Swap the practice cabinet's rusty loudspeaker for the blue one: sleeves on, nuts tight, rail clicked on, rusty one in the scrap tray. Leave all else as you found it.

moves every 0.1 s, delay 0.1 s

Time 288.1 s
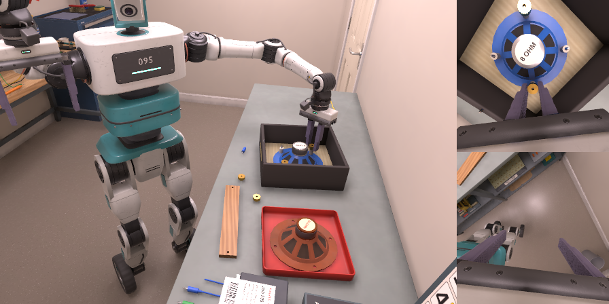C534 R391592423500600500418500442128e322545443 L585669510500600500447500585025e546594574

L500500500500560500500
L500500500500560499500
L500500500500560499500
L500500500500559500500
L500500500500559500500
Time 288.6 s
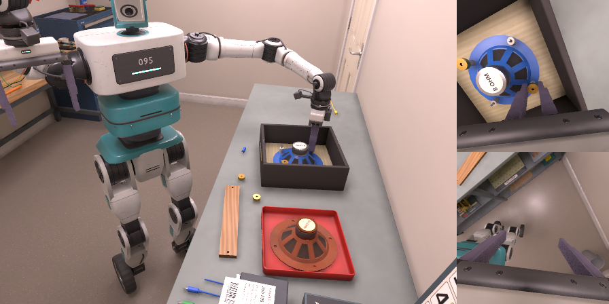C534 R391592423500600500418500442128e322545443 L585669510500600499562500578025e546593575

L500500499500560500500
L500500499500560500500
L500500500500560500500
L500500500500560500500
L500500500500559499500e501496499
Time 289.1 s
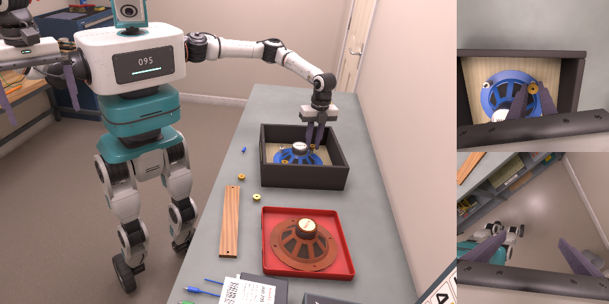C534 R391592423500600500418500442128e322545443 L585669510499600500597501477025e546594574

L500500499500559499500
L500500499500560500500
L500500500500560500500
L500500500500560500500
L500500500500559500500
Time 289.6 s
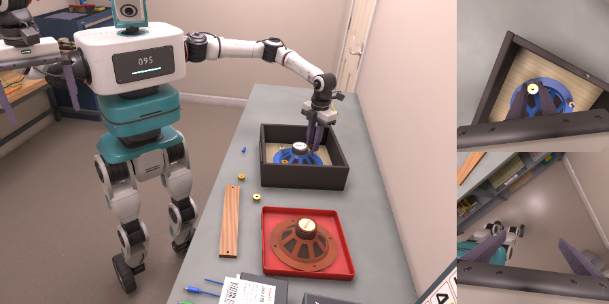C534 R391592423500600500418500442128e322545443 L585669510500600500522500402025e546593574

L500500500500559500500
L500500500500558500500
L500500500500547500500
L500500500500532500510
L500500500500514500509
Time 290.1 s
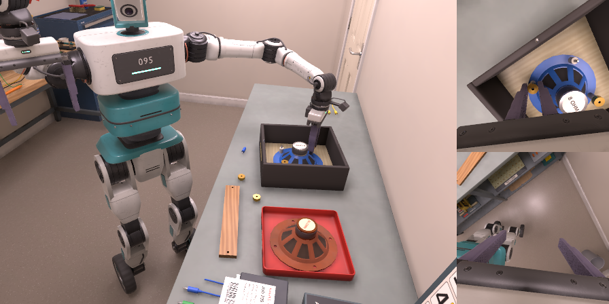C534 R391592423500600500418500442128e322545443 L585669510500600501445500416025e546593574

L500500500500496500500
L500500500500472500500
L500500500500451500500e500496501
L500500500500442500500
L500499500500441500500
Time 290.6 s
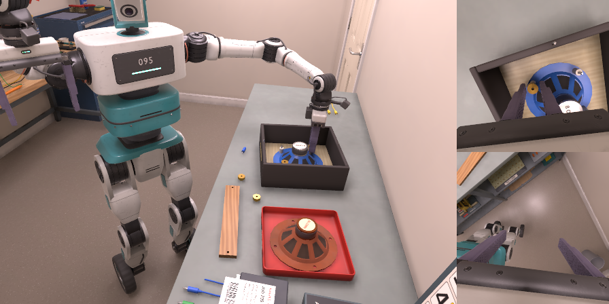C534 R391593423500600500418500442128e322546443 L585669510500600501512501401034e546593574

L500500500500441500500
L500500500500440500500
L500500500500440500500
L500500500499441500500
L500500500499441500500
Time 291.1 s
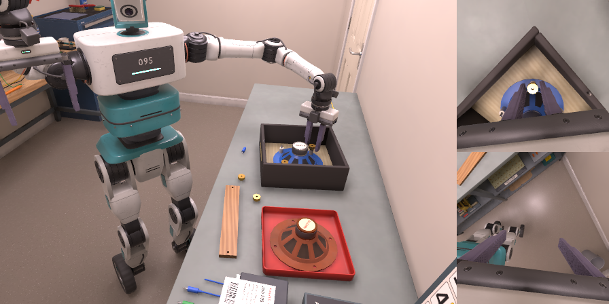C534 R391592423500600500418500442128e322546444 L585669510500600500594500467034e546593574

L500500500500440500500
L500500500500440500500
L500500500500441500500e500496501
L500500500500441500500
L500500500500440500500
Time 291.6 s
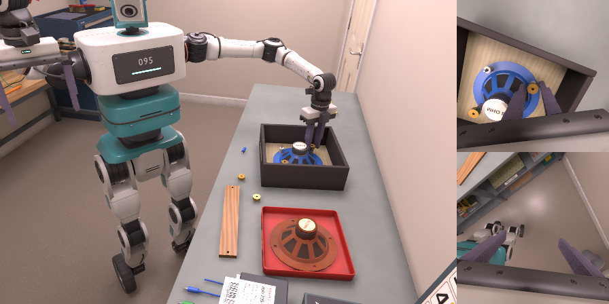C534 R391592423500600500418500442128e322545443 L585669510500600499578500562034e546593574

L500501500500440500500
L500500500500441500500
L500500500500441500500
L500500500500440500500
L500500500500440500500
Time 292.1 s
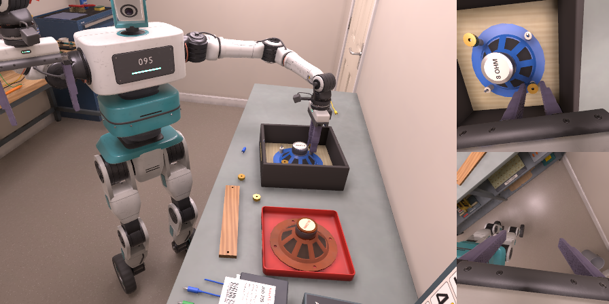C534 R391592423500600500418500442128e322545443 L585669510500600500478500597034e546593574

L500500500500441500500
L500500500500441500500
L500500500500442500500
L500500500500448500500e500498500
L500500500500457500480
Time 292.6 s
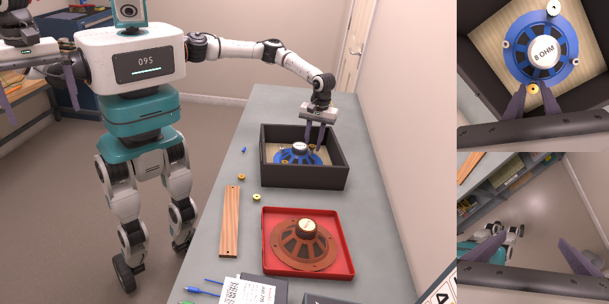C534 R391592423500600500418500442128e322545443 L585669510501600500402501520034e546594574

L500500500500472500500
L500500500500486500500
L500500500500495500500
hold
hold
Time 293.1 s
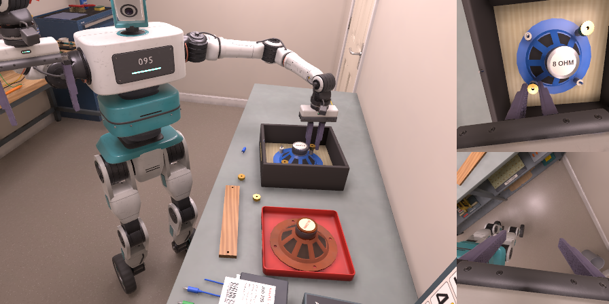C534 R391592423500600500418500442128e322545443 L585669510501600500400501500025e546594574

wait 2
L500500500500511500500
L500500500500525500500
L500500500500541500500
L500500500500553500500
L500500500500558500500
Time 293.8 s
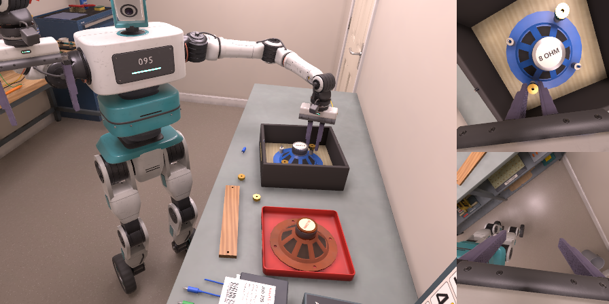C534 R391592423500600500418500442128e322545443 L585669510500600500422500563025e546594574

L500500500500559500500
L500500500500560500500
L500500500500560500500e501496499
L500500500500560500500
L500500500500560500500
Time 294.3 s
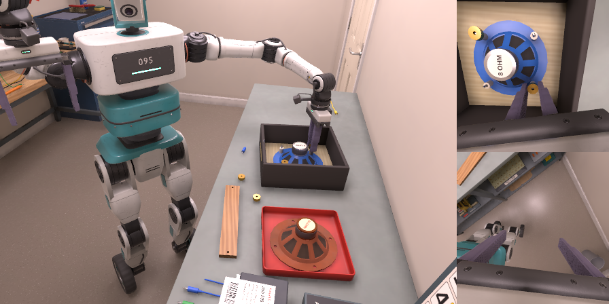C534 R391593423500600500418500442128e322546443 L585669510500600499512501599025e546593574

L500500500500559500500
L500500500500559499500
L500500500500560499500
L500500500500560500500
L500500500500560500500
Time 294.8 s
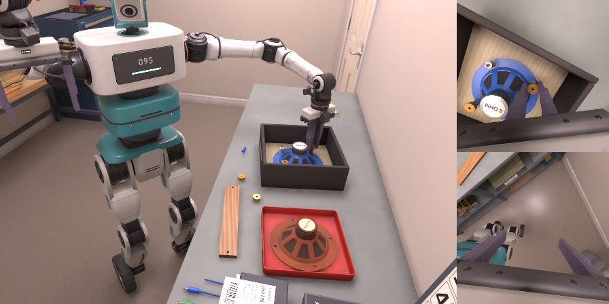C534 R391592423500600500418500442128e322545443 L585669510500600499598501522025e546593574

L500500500500560500500
L500500500500559499500
L500500500500559499500e501496499
L500500500500560499500
L500500500500560500500
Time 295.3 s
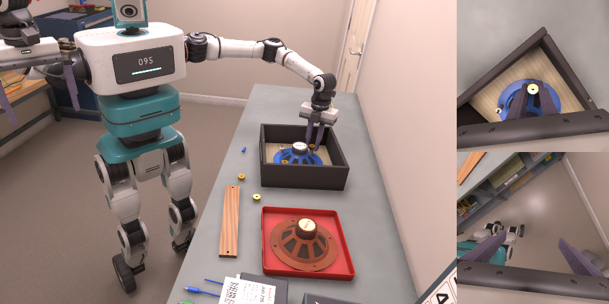C534 R391592423500600500418500442128e322545443 L585669510499600500562500422025e546593574

L500500500500560500500
L500500500500559500500
L500500500500559500500
L500500500500558499500
L500500500500547499500
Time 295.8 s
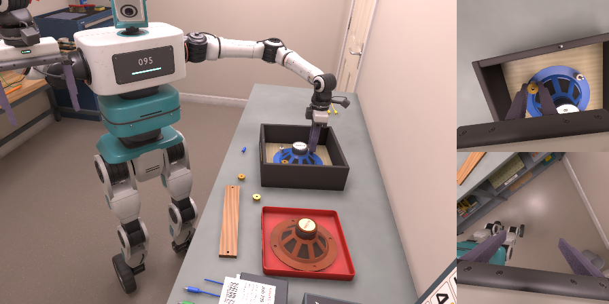C534 R391592423500600500418500442128e322545443 L585669510500600500468500405025e546593574

L500500500500532500510
L500500500500514500509
L500500500500496500500
L500500500500472500500
L500500500500452500500
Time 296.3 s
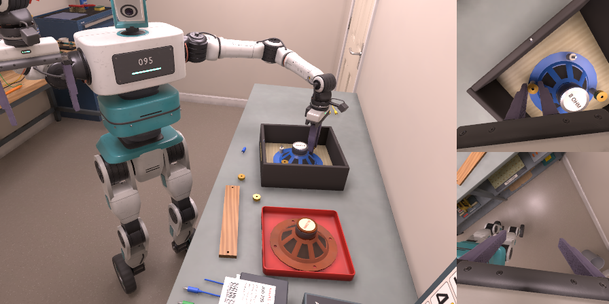C534 R391592423500600500418500442128e322545443 L585669510500600500459500409035e546593574

L500500500500442500500e500498500
L500500500500440500500
L500500500500440500500
L500500500500441500500
L500500500500441500500
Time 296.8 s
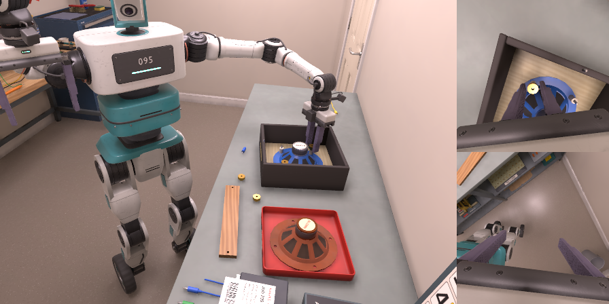C534 R391593423500600500418500442128e322545443 L585669510500600500563501422034e546593574

L500500500500440500500
L500500500500440500500e500497501
L500500500499441500500
L500499500499441500500
L500500500500440500500
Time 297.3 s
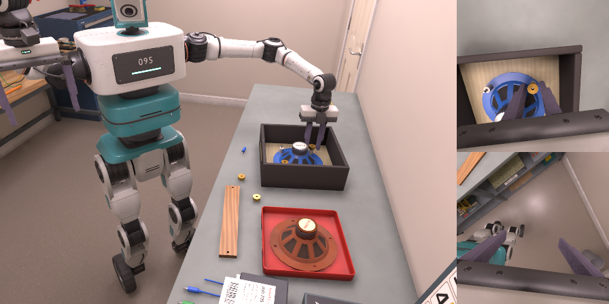C534 R391592423500600500418500442128e322545443 L585669510500600499594501533034e546593574

L500500500500440500500
L500500499500441500500
L500500500500441500500
L500500500500440500500
L500500500500440500500
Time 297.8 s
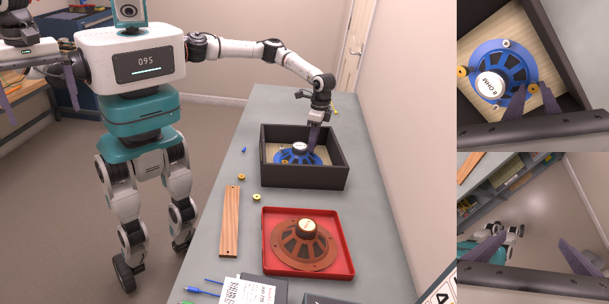C534 R391592423500600500418500442128e322545443 L585669510500600500522500598034e546594574

L500500500500441500500e501496499
L500500500500441500500
L501499500500440500500
L500501501500440500500
L500501500500442500500
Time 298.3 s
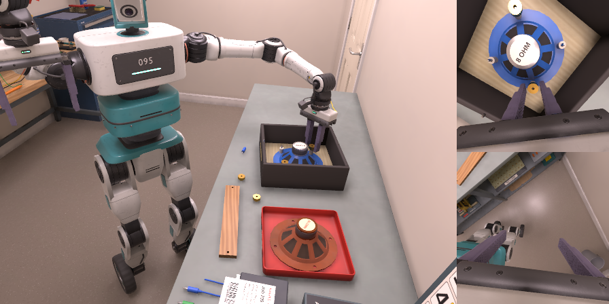C534 R391592423500600500418500442128e322546444 L585669510501600500422500562034e546593574

L500500500500448500500
L500500500500457500480
L500500500500472500500
L500500500500486500500
hold
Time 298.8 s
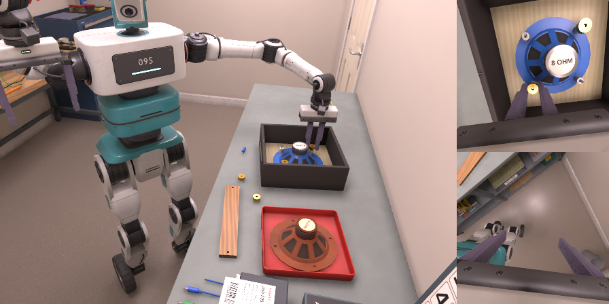C534 R391592423500600500418500442128e322546444 L585669510500600500400500500025e546594574

hold
hold
L500500500500500500500
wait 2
L500500500500523500500
L500500500500546500500
L500500500500554500500
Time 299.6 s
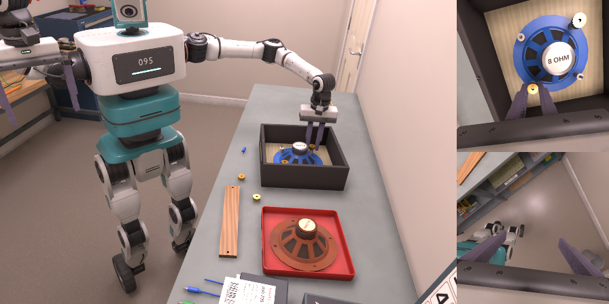C534 R391592423500600500418500442128e322546444 L585669510500600500409500542025e546594574

L500500500500554500500
L500500500500555500500
L500500500500552500500e500498500
L500500500500539500500
L500500500500526500500
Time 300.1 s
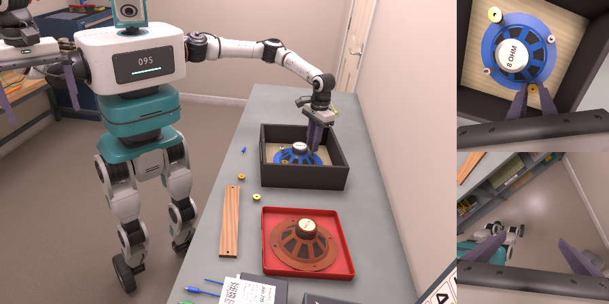C534 R391592423500600500418500442128e322545443 L585670510500600500469500595025e546594574

L500500500500520500500
L500500500500518500500
L500500500500518500500
L500500500500520500500
L500500500500533500500
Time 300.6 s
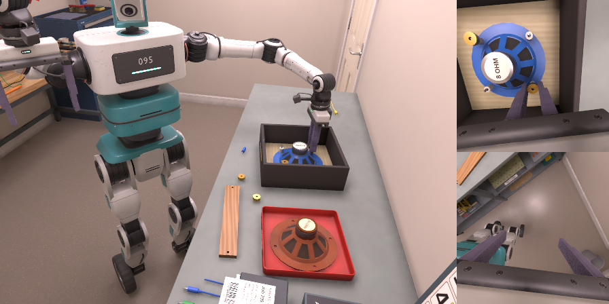C534 R391592423500600500418500442128e322545443 L585670510500600500506500600025e546594574

L500500500500547500500
L500500500500553500500
L500500500500554500500
L500500500500555500500e501495499
L500500500500552500500
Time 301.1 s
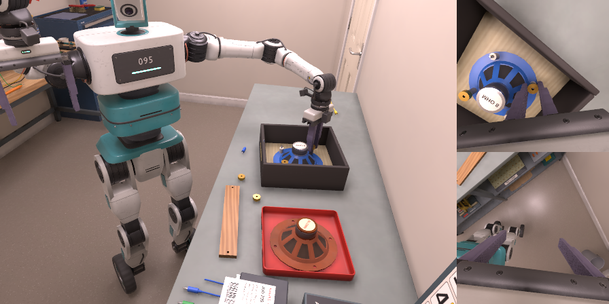C534 R391593423500600500418500442128e322545443 L585670510500600500585501552025e546593574

L500500500500539500500
L500500500500526499500
L500500500500520499500
L500500500500518500500
L500500500500518500500
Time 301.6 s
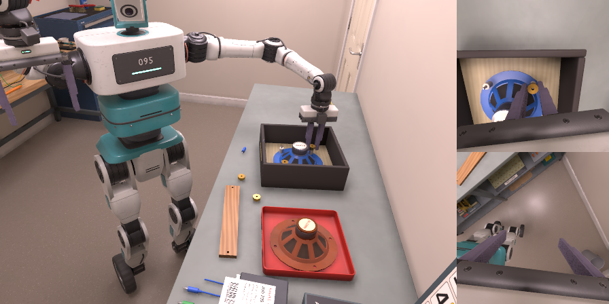C534 R391592423500600500418500442128e322545443 L585670510499600500600501502025e546593574

L500500500500521500500
L500500500500533500500
L500500500500546500500
L500500500500553500500
L500500500500552500500
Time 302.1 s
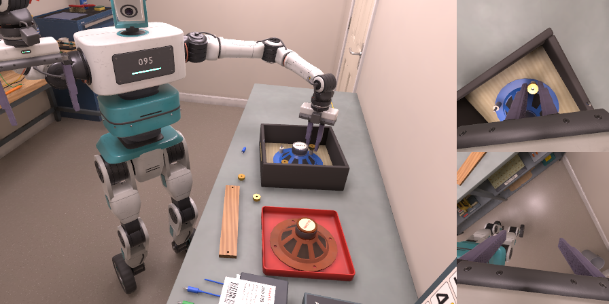C534 R391592423500600500418500442128e322545443 L585670510499600500571501430025e546593574

L500500500500540500500
L500500500500526500500
L500500500500493500500
hold
hold
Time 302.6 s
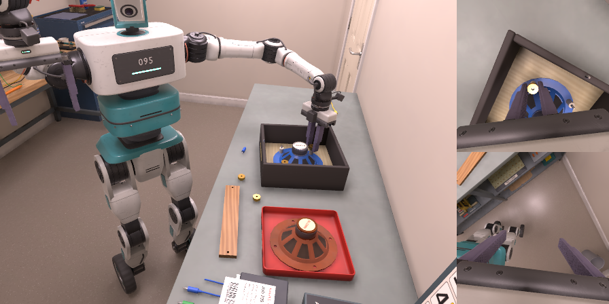C534 R391592423500600500418500442128e322545443 L585670510499600500559500419025e546593574

hold
hold
L500500500500511500500
L500500500500523500500
L500500500500528500500
L500500500500526500510
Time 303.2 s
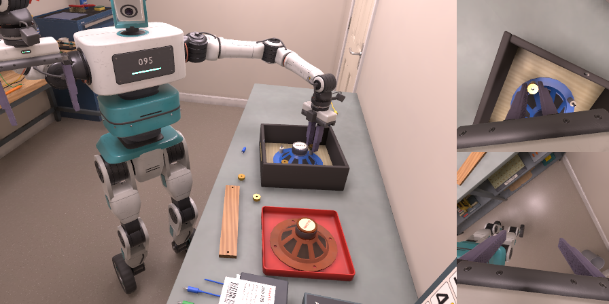C534 R391592423500600500418500442128e322545443 L585670510499600500541500409025e546594574

L500500500500519500500
L500500500500510499500
hold
L500500500500502500500
hold
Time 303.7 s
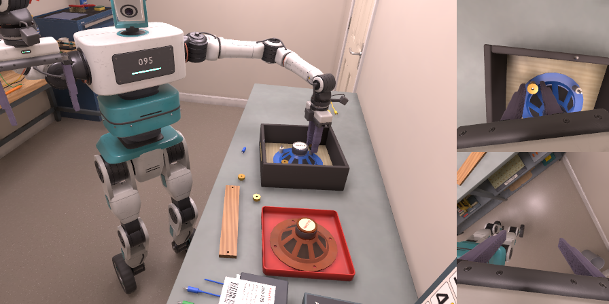C534 R391592423500600500418500442128e322545443 L585670510500600500519500402035e546594574

hold
hold
hold
L500486500
L499471499500499500500
L495457495500493500500
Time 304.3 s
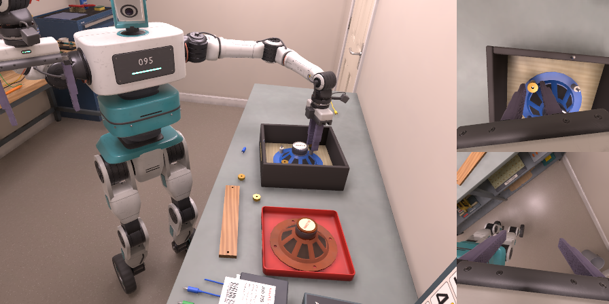C534 R391592423500600500418500442128e322545443 L585663510500600500519500402035e546592575

L488452488500486500500
L476463474500475500500
L465480462500465501500e505495476
L459493456500460501500
L458498454500458500500
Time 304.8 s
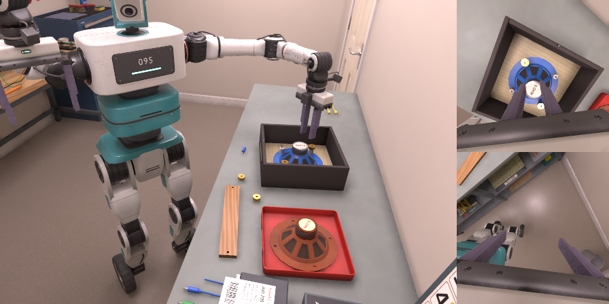C534 R391592423500600500418500442128e322545443 L568647492500600500570500429035e548589566

L458501455500458500500
L458501455500458501500
L458500454499457501500
L458500454499457500500
L458500455499458500500e492500455
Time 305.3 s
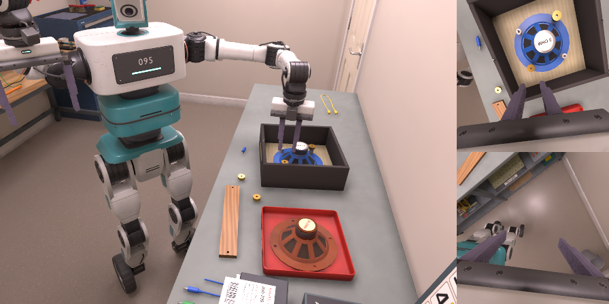C534 R391592423500600500418500442128e322545443 L546648467500600500600500500035e547591544

L458501455500458500500e488499453
L459507456500458500500e485502455
L462517460499459500500
L474534472499463500500
L487547485499469500500
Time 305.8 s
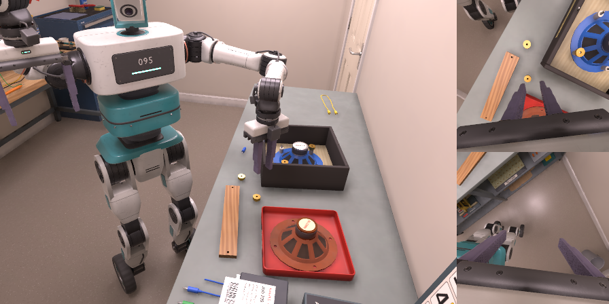C534 R391593423500600500418500442128e322545443 L528655448500600501578499563035e540594521

L496544495499481500500
L499532499499492500500
L501517501
hold
hold
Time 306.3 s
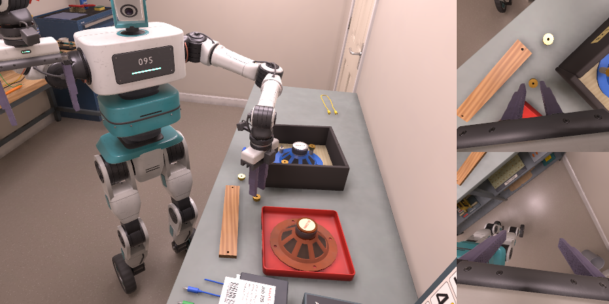C534 R391592423500600500418500442128e322545443 L527670446500600500565500576035e538601521

L500499500
hold
hold
L500508500
L500516500
L500518500
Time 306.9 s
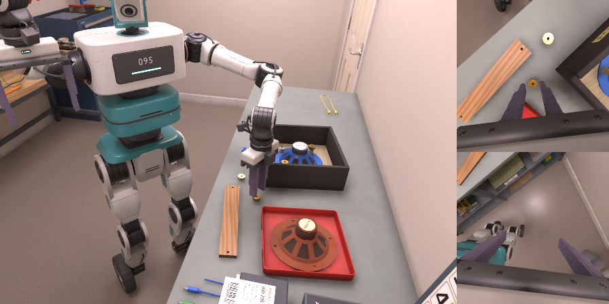C534 R391592423500600500418500442128e322545443 L527674446500600500565500576035e538602521

L500514500
L500510500
L500507500
L500504500
L500502500
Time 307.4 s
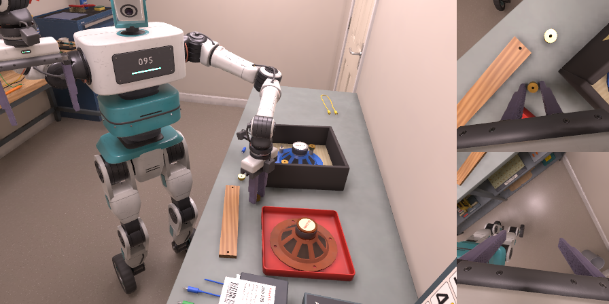C534 R391592423500600500418500442128e322545443 L527678446500600500565500576035e537605521

L500501500
L500501500500500500479
L500501500
hold
hold
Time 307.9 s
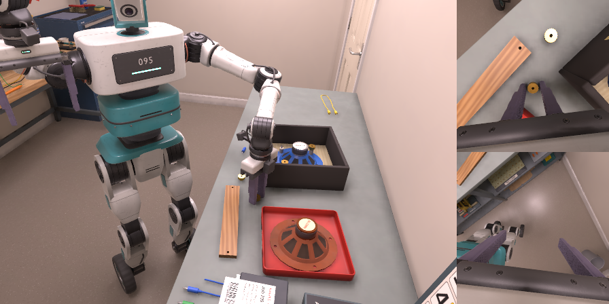C534 R391592423500600500418500442128e322545443 L527679446500600500565500576025e537605520

hold
hold
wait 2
L500486500
L500471500500498500500
L500455500500489500500
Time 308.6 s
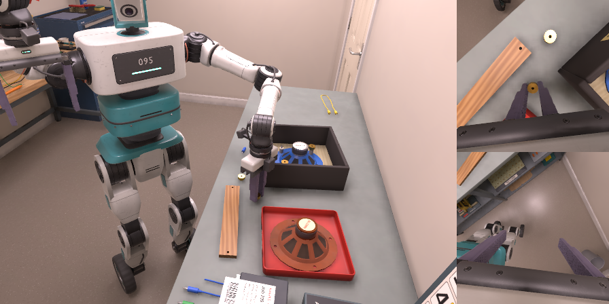C534 R391592423500600500418500442128e322545443 L527671446501600500563500578025e538602521

L502445502500478501500
L513445508500466501500
L525453515501457500500
L538472523501452500500
L548489529500451500500
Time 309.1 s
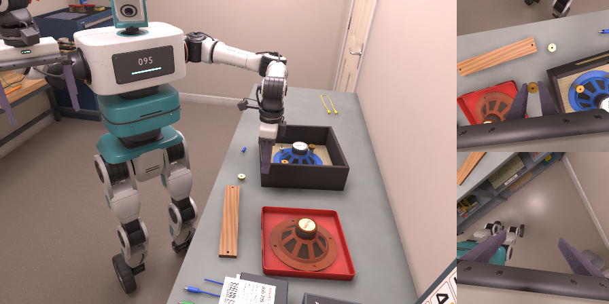C534 R391592423500600500418500442128e322545443 L537648453500600500504500600025e543592527

L553499532500451501500
L554500532500451500500
L553500532501452500500
L552500531501452500500
L552504531500451499500
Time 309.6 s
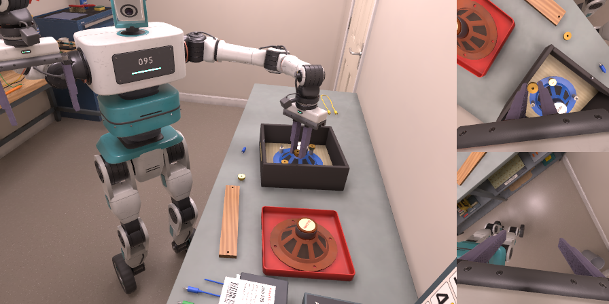C534 R391592423500600500418500442128e322545443 L568648472499600500417499555025e547592542

L550510530500453499500
L538524523500460499500
L524537514501469499500
L511535506501482499500
L503524501500493500500
